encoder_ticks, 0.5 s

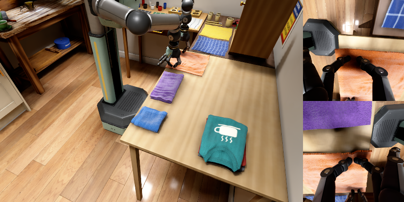R joints 93 33 -106 111 -66 -1 -14, 466 -88 819, 0 18 -98, -100 -2 0, 1, tips 0 -12 143, 23 93 137, 0 7 144, -23 96 135. L joints 99 28 -113 111 -69 1 -10, 466 121 821, 0 0 -100, 100 -2 0, 12, tips 0 16 144, 23 -103 129, 0 -14 147, -23 -103 129. Torso joints 677. Base. Camera 731 -1112 1508, -27 66 -70, 92 38 1
3103,2428,841,3315,1301,2036,1888,1,0,-12,143,23,93,137,0,7,144,-23,96,135,3176,2371,760,3308,1258,2058,1934,12,0,16,144,23,-103,129,0,-14,147,-23,-103,129,677,0,0,2048

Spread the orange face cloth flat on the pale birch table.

3095,2444,845,3376,1296,2008,1942,5,0,-12,144,23,97,134,0,10,146,-23,93,137,3171,2385,765,3370,1252,2034,1983,14,0,16,144,23,-103,129,0,-15,147,-23,-103,128,677,0,0,2048
